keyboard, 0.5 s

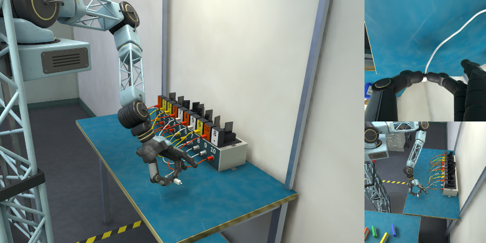R -10 600 945, 54 83 -17, 57 -21 79, 6, tips 0 -16 158, 30 95 176, 0 13 160, -30 95 176. Camera 1493, 1 37 93, 100 -4 0

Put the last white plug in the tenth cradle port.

> d8 r12 w32 i1 q20 l1 x6 thumb 0 1 -1 middle 0 -1 0
